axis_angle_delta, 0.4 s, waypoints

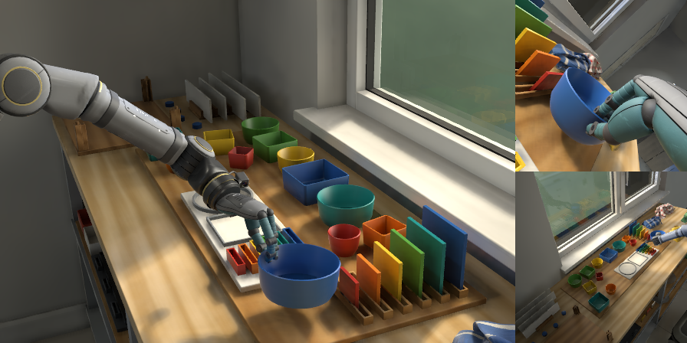R 618 -45 96, 19 -41 -89, 36 -82 46, 0, tips 12 32 104, 17 43 105, 3 45 105. Base. Camera 345 -961 651, 25 88 -39, 96 -29 -4

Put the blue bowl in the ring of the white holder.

position: -1.4 10.6 1.2; rotation: 0.00 0.00 1.00 11.4; thumb: 0.3 1.7 -0.7; index: 0.0 -1.1 -0.5; middle: 0.0 -0.5 -0.2
base: 0.0 0.0 0.0
